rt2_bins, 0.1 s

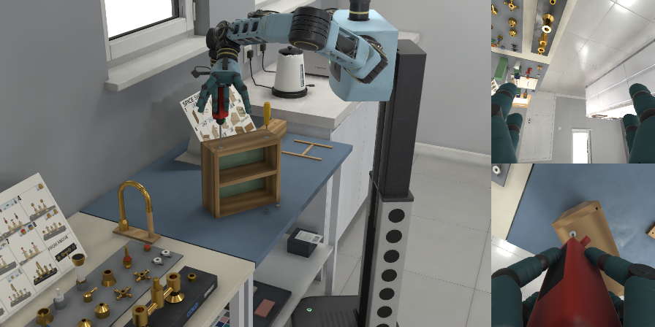R 491 33 1217, 0 0 -100, 2 -100 0, 21, tips 19 -19 130, 19 19 130, -19 16 130, -19 -16 130. L 475 327 1325, 7 70 -71, -100 9 0, 112, tips 19 66 131, 19 -66 131, -19 -66 131, -19 65 132. Base. Camera 454 1830 1869, -2 -90 -43, -100 3 0

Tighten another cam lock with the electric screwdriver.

0 128 128 128 128 128 128 240 128 128 128 128 128 128 128 128 128 128 128 128 128 128 128 128 128 128 1 128 128 128 128 128 128 128 128 128 128 128 128 128 128 128
